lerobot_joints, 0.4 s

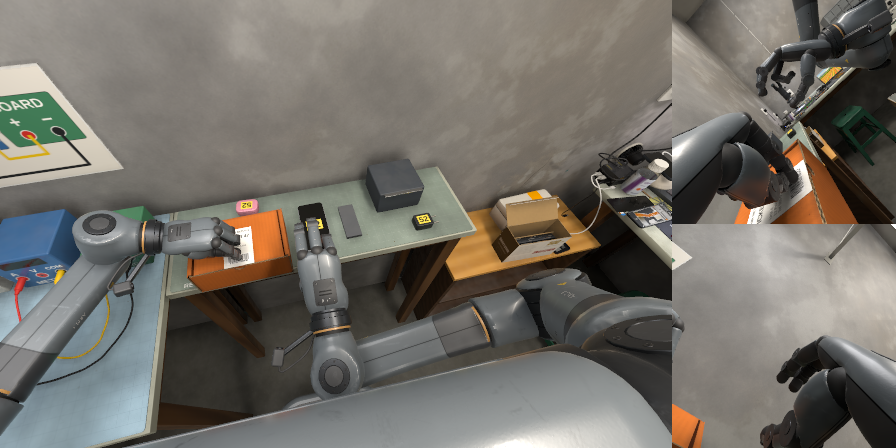R joints 25 38 -92 115 -77 -97 104, 398 -18 162, 91 -1 -42, 42 -3 91, 50, tips 17 13 124, 27 80 125, 6 80 125, -13 40 66. L joints 7 49 -24 92 -62 67 83, 448 133 90, 7 -51 -86, 4 86 -51, 0, tips 13 -48 120, 24 -48 124, 6 -44 69, -13 -41 61. Torso joints 728. Base. Head -12 55. Camera 118 -14 620, 56 -11 -82, -20 -98 0
{"right_j1.pos": 25.5, "right_j2.pos": 37.9, "right_j3.pos": -91.7, "right_j4.pos": 114.7, "right_j5.pos": -76.8, "right_j6.pos": -97.3, "right_j7.pos": 104.4, "right_grip.pos": 52, "right_thumb_x.pos": 16.8, "right_thumb_y.pos": 13.4, "right_thumb_z.pos": 123.8, "right_index_x.pos": 26.6, "right_index_y.pos": 80.0, "right_index_z.pos": 124.8, "right_middle_x.pos": 5.6, "right_middle_y.pos": 80.3, "right_middle_z.pos": 124.7, "right_ring_x.pos": -13.1, "right_ring_y.pos": 40.1, "right_ring_z.pos": 66.4, "left_j1.pos": 7.5, "left_j2.pos": 48.9, "left_j3.pos": -23.7, "left_j4.pos": 91.5, "left_j5.pos": -62.0, "left_j6.pos": 67.1, "left_j7.pos": 83.4, "left_grip.pos": 0, "left_thumb_x.pos": 12.6, "left_thumb_y.pos": -48.0, "left_thumb_z.pos": 120.3, "left_index_x.pos": 23.5, "left_index_y.pos": -47.6, "left_index_z.pos": 123.9, "left_middle_x.pos": 5.6, "left_middle_y.pos": -43.9, "left_middle_z.pos": 68.7, "left_ring_x.pos": -13.3, "left_ring_y.pos": -40.9, "left_ring_z.pos": 60.7, "t1.pos": 727.9, "forward.pos": 0.0, "left.pos": 0.0, "turn_left.pos": 0.0, "pan.pos": -11.5, "tilt.pos": 55.2}

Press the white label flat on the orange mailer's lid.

{"right_j1.pos": 25.5, "right_j2.pos": 37.8, "right_j3.pos": -91.6, "right_j4.pos": 114.6, "right_j5.pos": -76.6, "right_j6.pos": -97.1, "right_j7.pos": 104.4, "right_grip.pos": 52, "right_thumb_x.pos": 16.9, "right_thumb_y.pos": 13.1, "right_thumb_z.pos": 123.8, "right_index_x.pos": 26.5, "right_index_y.pos": 80.3, "right_index_z.pos": 124.8, "right_middle_x.pos": 5.6, "right_middle_y.pos": 80.4, "right_middle_z.pos": 124.6, "right_ring_x.pos": -13.3, "right_ring_y.pos": 39.9, "right_ring_z.pos": 65.7, "left_j1.pos": 10.9, "left_j2.pos": 47.5, "left_j3.pos": -25.0, "left_j4.pos": 87.1, "left_j5.pos": -62.0, "left_j6.pos": 68.0, "left_j7.pos": 82.7, "left_grip.pos": 0, "left_thumb_x.pos": 17.7, "left_thumb_y.pos": -49.3, "left_thumb_z.pos": 121.4, "left_index_x.pos": 22.5, "left_index_y.pos": -40.5, "left_index_z.pos": 120.8, "left_middle_x.pos": 5.6, "left_middle_y.pos": -43.7, "left_middle_z.pos": 68.9, "left_ring_x.pos": -13.3, "left_ring_y.pos": -40.8, "left_ring_z.pos": 61.7, "t1.pos": 727.5, "forward.pos": 0.0, "left.pos": 0.0, "turn_left.pos": 0.0, "pan.pos": -11.4, "tilt.pos": 55.2}
